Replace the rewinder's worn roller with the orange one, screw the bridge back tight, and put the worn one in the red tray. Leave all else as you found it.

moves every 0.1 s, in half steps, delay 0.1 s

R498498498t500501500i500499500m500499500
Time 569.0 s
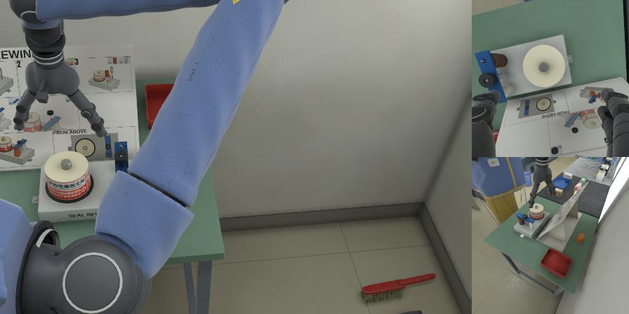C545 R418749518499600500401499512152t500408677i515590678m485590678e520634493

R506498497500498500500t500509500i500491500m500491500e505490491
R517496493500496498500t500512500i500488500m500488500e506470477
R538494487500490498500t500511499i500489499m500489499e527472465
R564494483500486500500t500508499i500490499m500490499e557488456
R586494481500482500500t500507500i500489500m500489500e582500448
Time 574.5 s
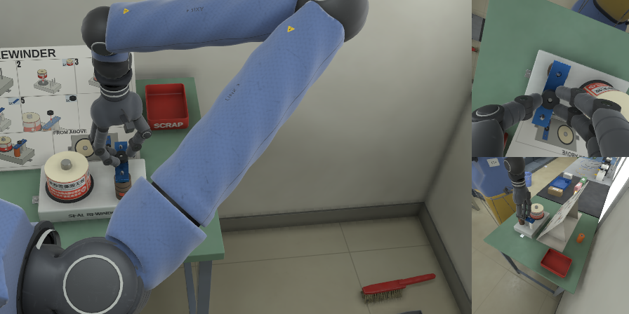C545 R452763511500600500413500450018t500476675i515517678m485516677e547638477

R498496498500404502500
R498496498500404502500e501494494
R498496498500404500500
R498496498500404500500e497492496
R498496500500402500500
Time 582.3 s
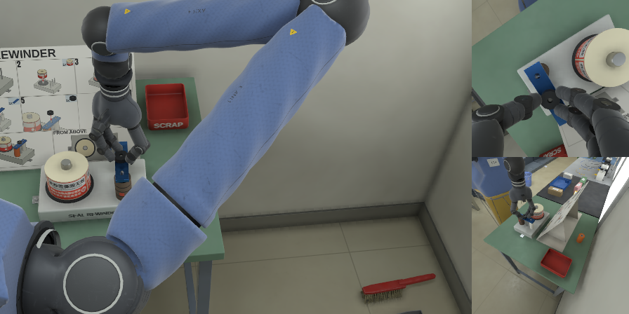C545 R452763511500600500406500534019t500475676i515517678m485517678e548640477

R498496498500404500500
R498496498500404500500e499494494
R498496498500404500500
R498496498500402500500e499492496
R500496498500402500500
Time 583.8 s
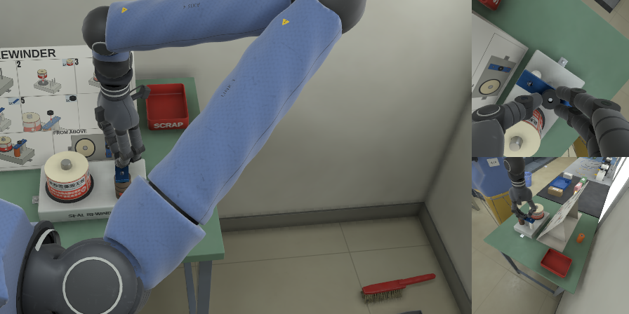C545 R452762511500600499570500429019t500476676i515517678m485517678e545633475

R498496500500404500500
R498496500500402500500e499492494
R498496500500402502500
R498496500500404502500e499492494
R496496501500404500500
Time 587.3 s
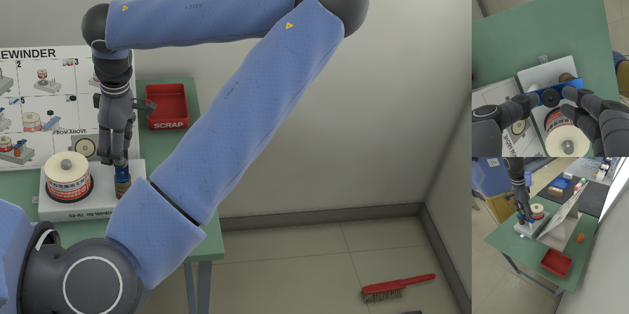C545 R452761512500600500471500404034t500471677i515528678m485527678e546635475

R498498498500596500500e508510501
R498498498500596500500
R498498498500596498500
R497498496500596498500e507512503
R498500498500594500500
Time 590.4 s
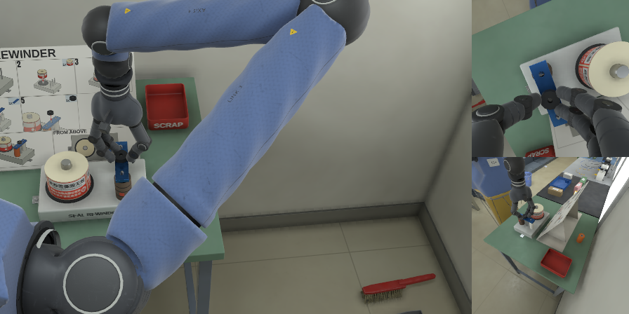C545 R452762511500600500402500517021t500475676i515518678m485518678e548639477

R498496498500404500500
R498496498500402500500e499492496
R498496498500402500500
R498496498500404500500e501492494
R498496500500404500500
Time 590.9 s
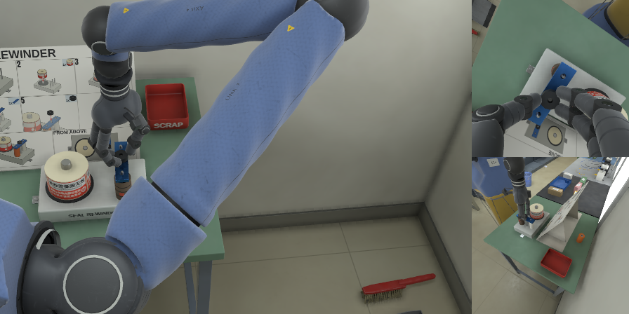C545 R452762511500600500425500434021t500475676i515518678m485518678e547637477

R498496500500402500500e501494496
R498496500500402500500
R498496500500404500500e501492494
R498496500500404502500
R498496500500402502500e501492494
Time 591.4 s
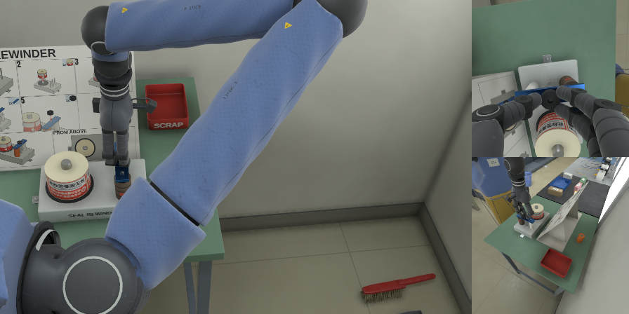C545 R452762511500600500505500400021t500475676i515518678m485518678e546635476

R498496500500402500500
R498496500502404500500e499492496
R498496500500404502500
R498496500500404502500e501494492
R498496500500402500500
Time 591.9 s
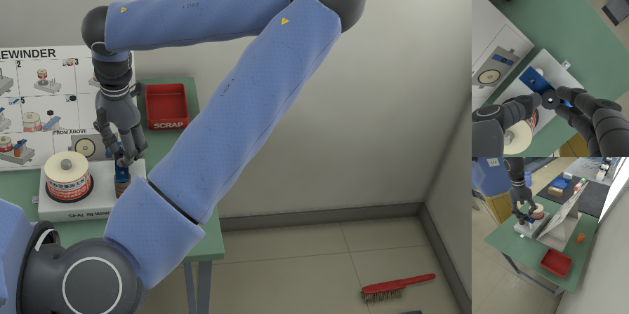C545 R452762511500600500582500442021t500475676i515518678m485518678e545632475

R498496500500402500500e499492494
R498496500500404502500
R498496500500404502500e501494494
R498496500500402502500
R496496501500402500500e497492496
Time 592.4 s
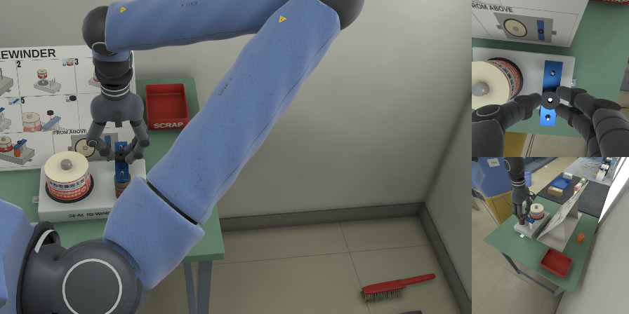C545 R452762511500600499596500528021t500475676i515518678m485518678e543630474

R496496499500404500500
R496496499500404500500e497492496
R498496500500420502500
R498496498500458502500
hold
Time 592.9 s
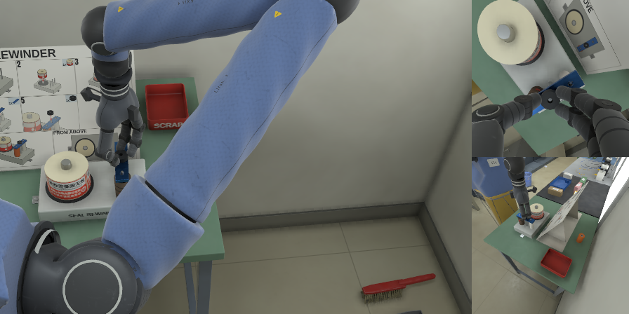C545 R452762511500600500542500591021t500475676i515518678m485518678e542627473

Rt500512496i500489496
Rt500509497i500491496m500492497
Rt500505498i500495498m500495498
Rt500501500i500499500m500499500
R496492499t500499500i500501500m500501500
R496490499500502500500t500498500i500503500m500503500
R498490498500520500500t500497500i500504500m500504500e501496496
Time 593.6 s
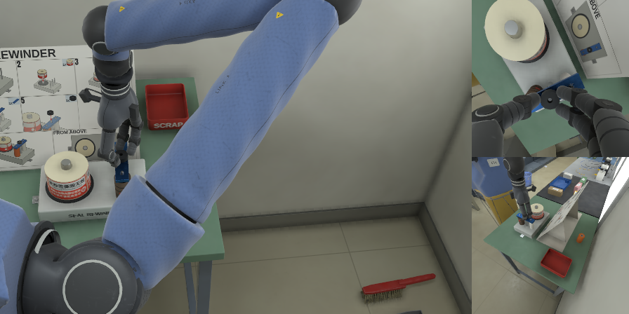C545 R452761512500600500538500593025t500473677i515519679m485520679e542627473

R498494498500556498500t500496500i500508500m500508500e504502499
R498496498500584498500t500498500
R498498498500594500500t500501500m500504500e511516502
R500498498502596500500
R497498496502596498500
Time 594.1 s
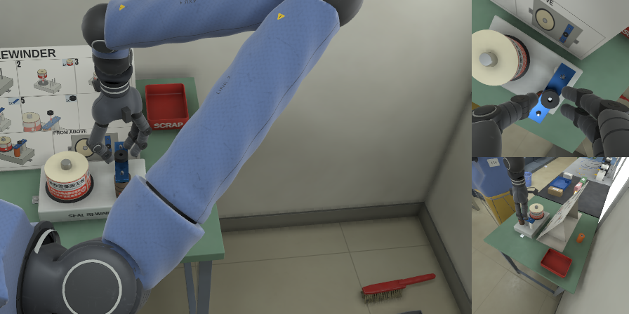C545 R452761512500600500585501553035t500470677i515527678m485527679e543628472

R498498498500596498500e507512505
R498498498500596500500
R498498498500596500500e510512500
R498498498500596500500
R498496498502596498500
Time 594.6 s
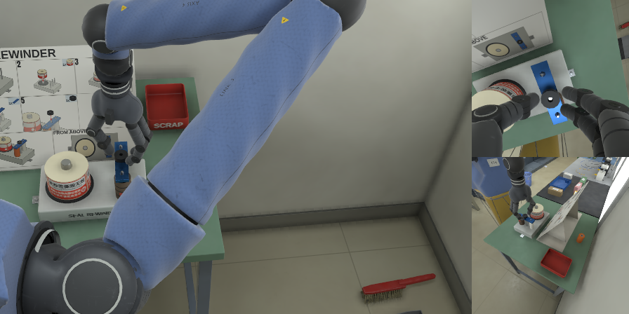C545 R452761512500600500594500467034t500471677i515527678m485527679e545630473

R498498498502596498500e507510503
R498498498500596500500
R498498498500596500500e509512503
R498498498500596498500
R498498498500594498500e505510503
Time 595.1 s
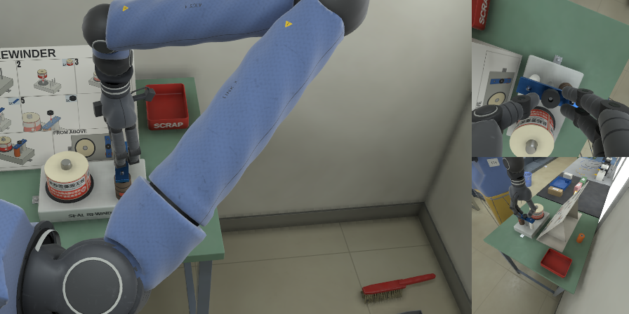C545 R452761511500600500534500406034t500471677i515527678m485527679e546633474

R498498498500594500500
R498496498502596500500e508512501
R498498498500596498500
R498498498500596498500e505510505
R498498498500596500500
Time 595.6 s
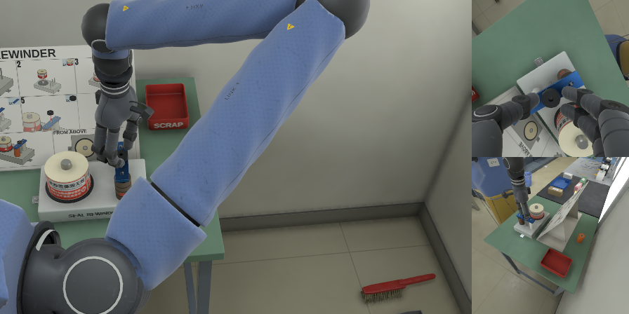C545 R452761512500600500448500414034t500471677i515527678m485527679e547635475

R498496498502596500500e508510501
R497498496500596498500
R497500496500596498500e505512503
R498500498500596500500
R498498498500594500500e508512501
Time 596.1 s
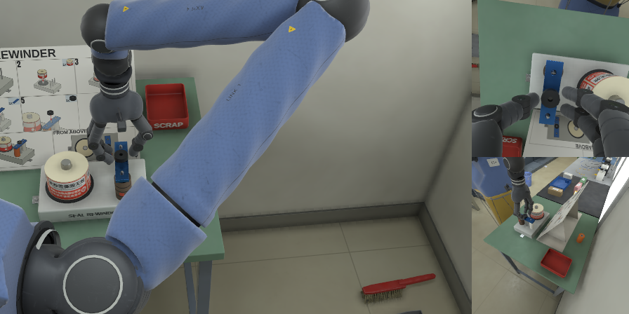C545 R452761511500600500401500487034t500471677i515527678m485527679e547637476

R498498498500596500500
R498500498500596498500e509510503
R498500498500596498500
R498498498502596498500e509512503
R498498498502574500500
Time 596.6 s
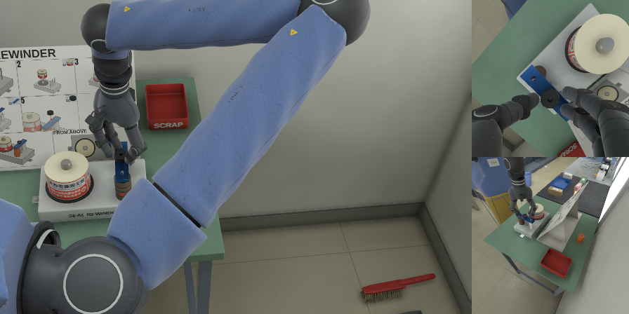C545 R452761512500600500427500569034t500471677i515527678m485527679e548640477

R498498498500536500500
hold
R498498498500500500500
hold
R497498496t500506500i500494500m500494500
hold
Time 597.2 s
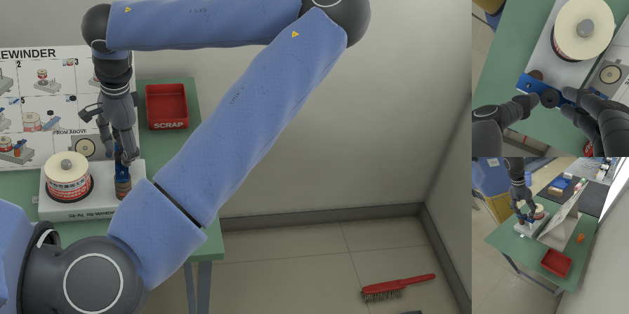C545 R452761512500600500447500585034t500471677i515527678m485527679e549641478

R498500498500498500500t500506500i500494500m500494500
R498502498t500500499i500494500m500494500
Rt500499499i500494499m500494499
Ri500499499m500494499
R498500498500498500500t500505499i500497499m500498499
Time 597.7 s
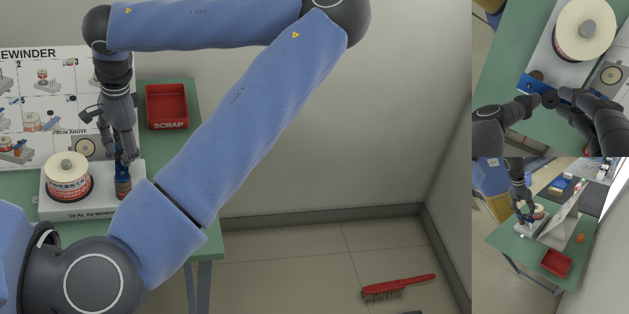C545 R452762511500600500446500584024t500474677i515520679m485519679e549642478

Rt500511497i500494498m500495498
R498498498500488500500t500516495i500490497m500491497e502498498
R498498498500470500500t500516494i500488496m500490496
R496498499500448500500t500513496i500490497m500492497
R498498498500424500500i500490497m500491497e501496496
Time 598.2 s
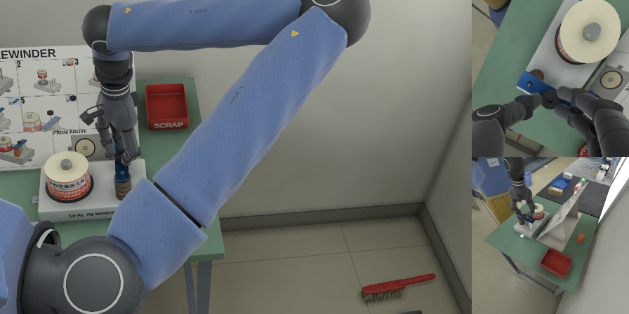C545 R452762511500600500437500578020t500476676i515519678m485518678e549641478

R498498498500408500500t500515495i500489496
R498498498500404500500e499494496
R498498498500402500500m500490496
R498498498500402502500e501494494
R496498499500404502500
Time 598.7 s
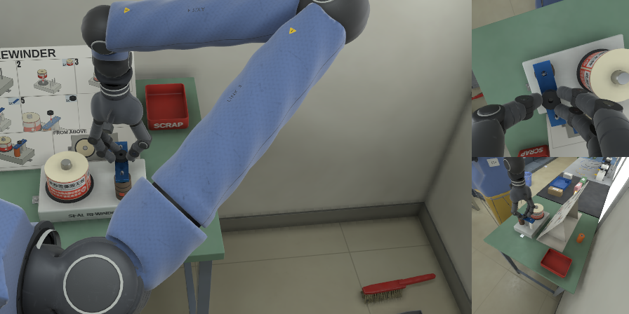C545 R452762511500600500400500508020t500476676i515519678m485518678e548639477

R498498498500404500500
R498498498500402500500e499496496
R496498499500402500500
R498496498500402500500e501494494
R498498498500404500500
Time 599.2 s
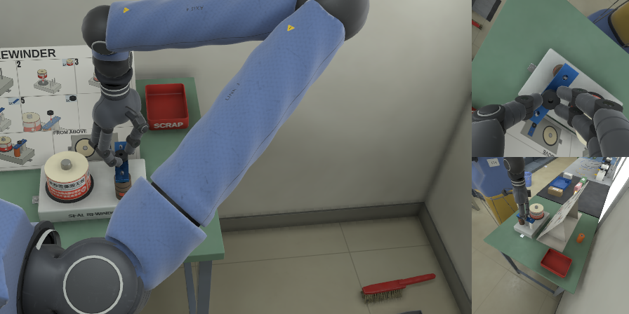C545 R452762511500600500432500427020t500476676i515519678m485517678e547637476

R498498498500404500500e501494496
R498498498500404502500
R498498498500402502500e501494494
R498498498500402500500
R498498498500404500500e497494496
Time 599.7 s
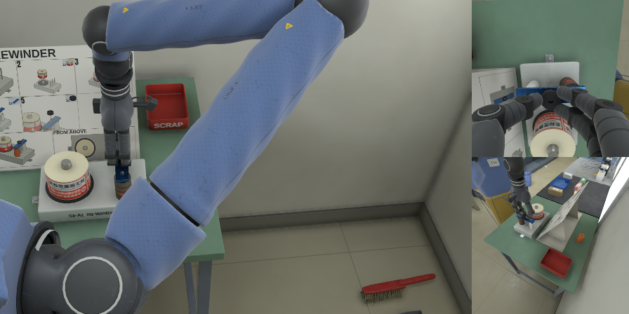C545 R452762511500600500515500401019t500476676i515519678m485518678e546634475

R498498498500404500500
R498496498500402500500e501494496
R498496498500402500500
R498498498500404500500e501494496
R498498498500404500500
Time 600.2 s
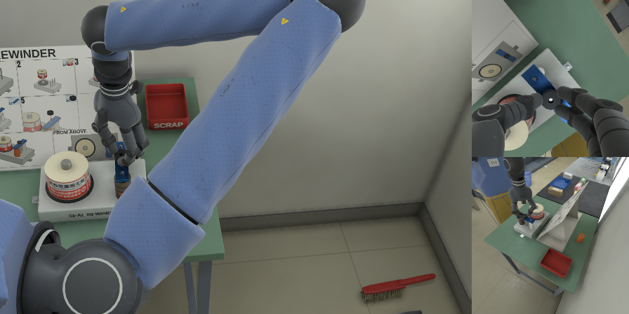C545 R452762511500600500587500450019t500476676i515519678m485518678e545632475

R498498498500404500500e499492494
R498498500498402500500
R498498500498402500500e500494498
R498498500500402500500
R498496500500404502500e499492494
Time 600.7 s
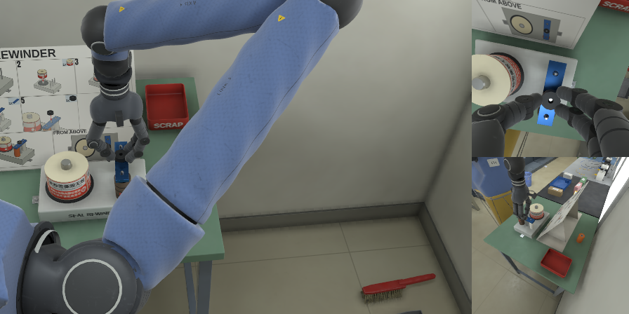C545 R452762511500600499593500537019t500476676i515519678m485518678e543629474

R498496500500404502500
R498498500500408500500
R498498500500438500500e497496496
hold
hold
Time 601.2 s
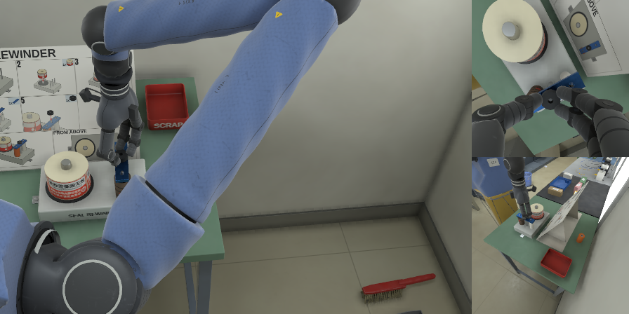C545 R452762511500600499539501592019t500476676i515519678m485517678e542627473

hold
R498496500t500508497i500494498m500495498
R498494500t500501500i500499500m500499500
R498492500t500499500i500501500m500501500
R498490498502510500500t500498500i500503500m500503500
R498490498502542500500t500497500i500504500m500504500
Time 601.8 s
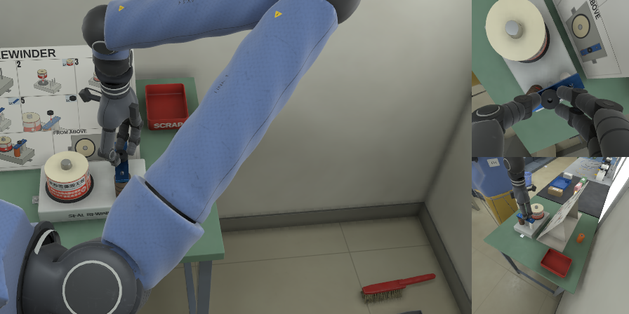C545 R452761512500600499538501593023t500473677i515520678m485519678e542627472

R498494498500576498500t500496500i500507500m500508500e509508503
R498498498500592498500
R496498499500596498500t500500499e509512505
R497498496500596500500t500501500i500502500
R497498496502596500500t500501500m500501500e511512502
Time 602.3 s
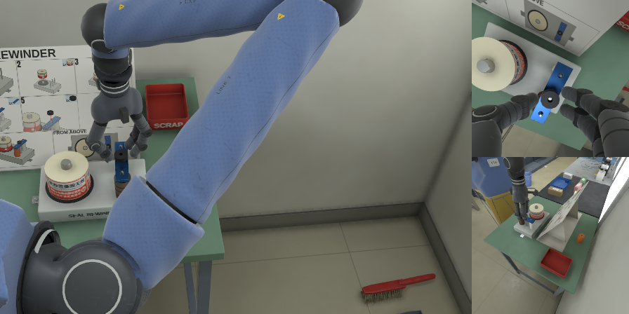C545 R452760512500600500590500544034t500470677i515527678m485527678e543628473

R498498498502596498500
R498498498500596498500e507512505
R498498498500596500500
R498498498502596500500e510512500
R498498498500596500500
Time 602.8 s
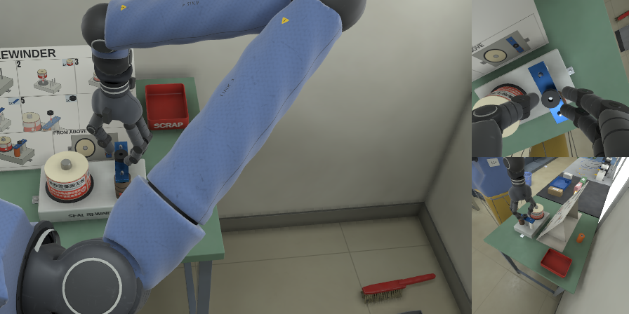C545 R452760511500600500590500457034t500471677i515527678m485527678e545631474

R498498498500596498500e505512505
R498498498500596498500
R498498498502596500500e508510501
R498498498502596500500
R498496498500596500500
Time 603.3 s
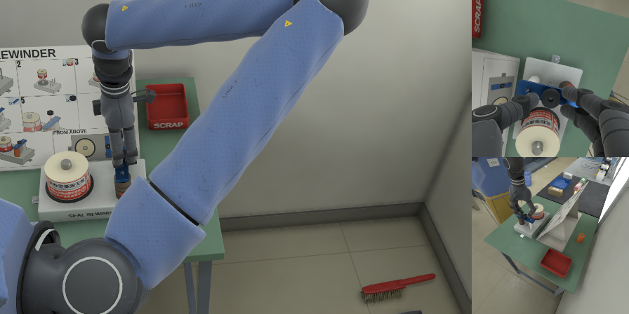C545 R452761511500600500523500403034t500471677i515527678m485527678e546633474

R498496498500596498500e507512503
R498498498500596498500
R496498499500594500500e504510501
R498498498500594500500
R500498498500596498500e507510503
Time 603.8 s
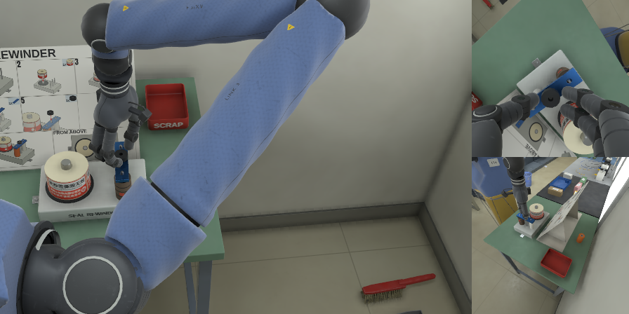C545 R452760512500600500439500420034t500471677i515527678m485527678e547636475

R498498498500596498500
R498498498500596500500e506512501
R498500498502596500500
R497500496502596500500
R497500496500596500500e507512503
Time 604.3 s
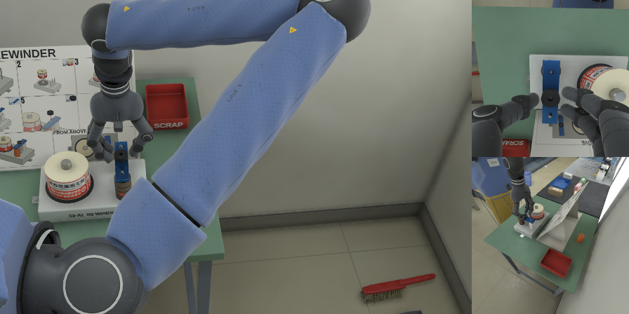C545 R452761512500600501400500497034t500471677i515527678m485527678e548638476

R498498498500596500500
R498498498500596498500
R498500498500596498500e507514503
R498498498500586500500
R498498498500552500500
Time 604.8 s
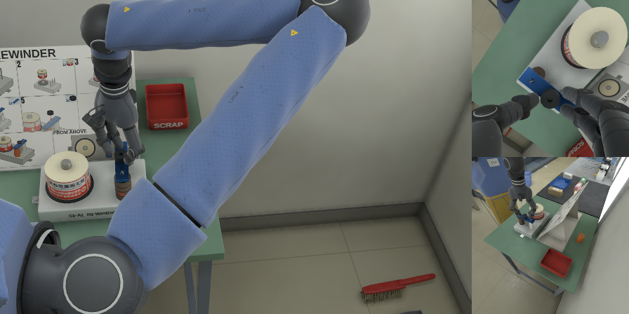C545 R452761512500600500435500576034t500471677i515527678m485527678e549640477

hold
R498498498
hold
Rt500505500i500495500m500495500
hold
R498500498t500505500i500495500m500495500
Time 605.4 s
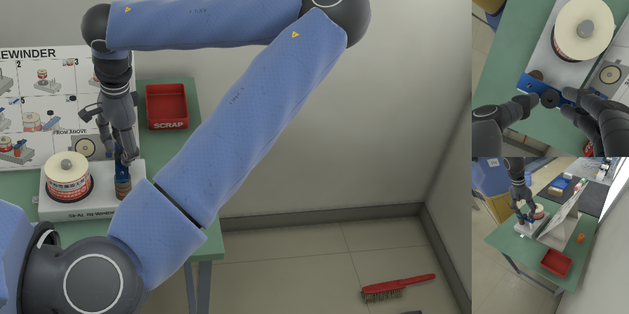C545 R452761511500600500447500585032t500472677i515527678m485527678e549641478

R498502498t500501500i500495500m500495500
R498502498500498500500i500495500m500495500
Ri500495500m500495500
Ri500499500m500495500
R498498498500498500500m500499500
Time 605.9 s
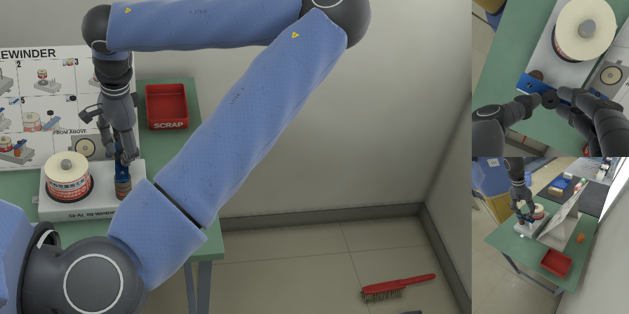C545 R452762511500600500446500584023t500474677i515519678m485519678e549642478

R498498498500494500500t500507498i500495499m500497499
R498498498500478500500t500512496i500491497m500493497e502496498
R498498498500458500500
R496496499500432500500t500511496m500492497
R498496498500414500500t500513496i500491497m500492497e501496496
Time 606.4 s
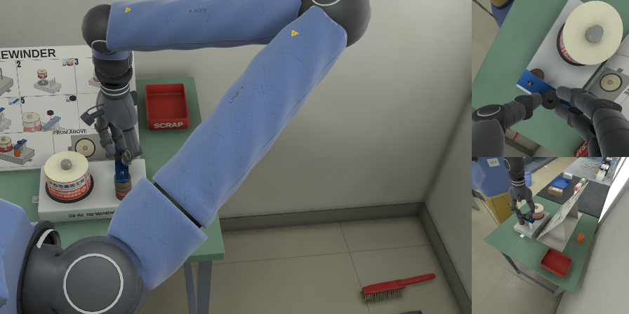C545 R452762511500600500433500574020t500476677i515518678m485517678e549641478

R498496498500404500500t500514495i500490496m500491496
R498496498500402500500t500515494i500489496m500490496e501492494
R498496498500404502500
R498496498500404502500t500515495e501492492
R498496498500402500500
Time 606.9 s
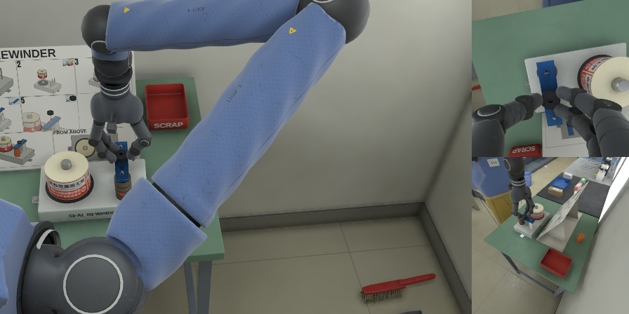C545 R452762511500600500400500498019t500476676i515518678m485517678e548639477

R496496499500402500500
R496496499500404500500e501496496
R498496498500404500500
R498496498500402500500e499492496
R498496498500402502500
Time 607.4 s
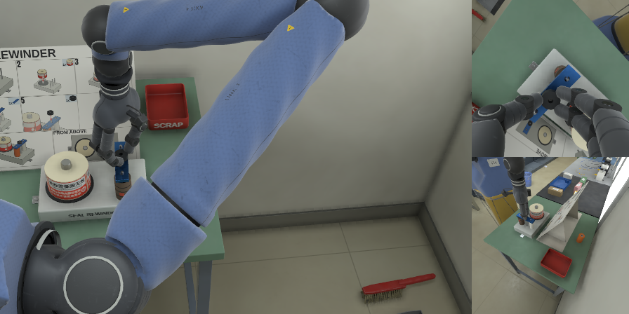C545 R452762511500600500439500420019t500477676i515518678m485517678e547636476

R498496498500402502500e501492494
R498496498500404500500
R498496498500404500500
R498496498500404500500e501496494
R498496498500402502500
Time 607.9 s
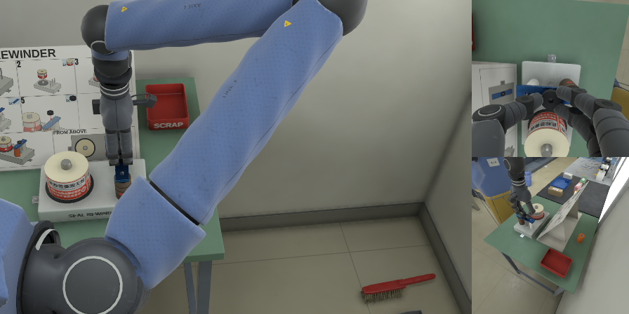C545 R452762511500600500525500403019t500477676i515518678m485518678e546634475

R498496498500402500500e501492494
R498496498500404500500
R498496498500404500500e499490494
R500496498500402502500
R498496498500402500500e501490494
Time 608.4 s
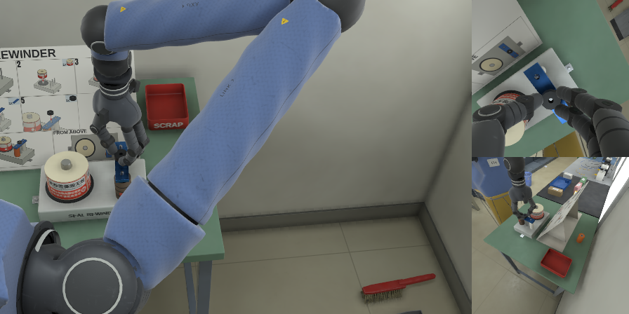C545 R452762511500600500591500459018t500477676i515518678m485518678e544631474

R498496500500404500500
R498496500500404500500e497492496
R498496500500404500500
R498496500500402500500e499492494
R498496500500402500500
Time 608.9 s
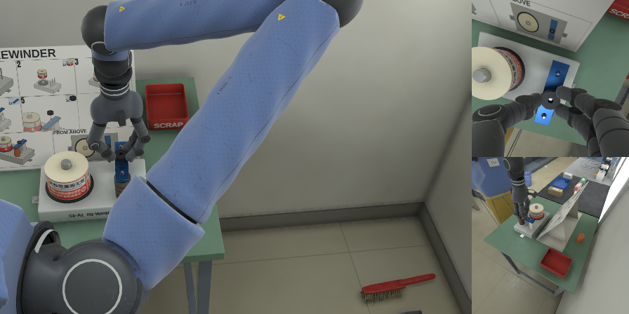C545 R452761511500600500589500546019t500477676i515518678m485517678e543629473

R498496498500402500500e499494496
R498494498500424500500
R498490500500464500500
R498490500
R498492498500500500500t500512496i500490496m500491497
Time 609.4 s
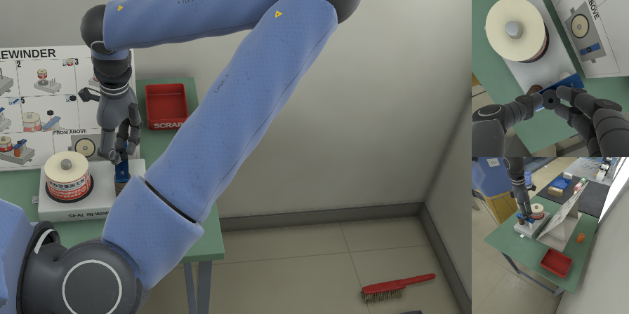C545 R452761511500600500537500593019t500477676i515518678m485517678e542627472

Rt500513495i500489495m500490496
Rt500512496i500490496m500491497
Rt500510497i500492497m500492498
R498492498
R498480498
